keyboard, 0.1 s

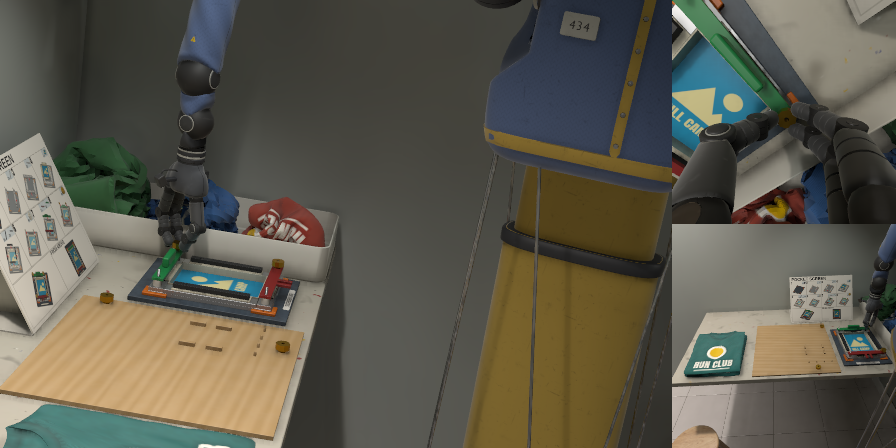R -231 728 2192, -2 100 3, -69 -3 73, 13, tips 0 -18 176, 15 18 178, -15 16 178. Camera 803, 4 28 96, 99 -15 0

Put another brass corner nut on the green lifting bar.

> e5 x13
